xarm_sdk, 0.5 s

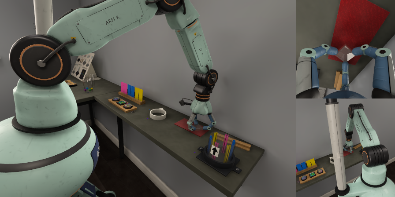R 526 66 12, 1 0 -100, 97 24 1, 40, tips 0 -29 133, 24 13 132, -24 13 132. Base. Camera 98 -463 410, 29 88 -36, 95 -31 1
arm.set_servo_cartesian([525.8, 65.9, 11.9, 179.4, 0.2, 104.1])
arm.set_gripper_position(241)
arm.move_thumb(0.0, -29.5, 132.8)
arm.move_index(24.0, 12.8, 132.2)
arm.move_middle(-24.4, 13.4, 132.2)
base.move(0.0, 0.0, 0.0)

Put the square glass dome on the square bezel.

arm.set_servo_cartesian([490.6, 114.5, 55.5, 179.2, 0.2, 107.2])
arm.set_gripper_position(153)
arm.move_thumb(0.0, -26.6, 131.8)
arm.move_index(17.9, 10.5, 129.7)
arm.move_middle(-18.2, 10.4, 129.7)
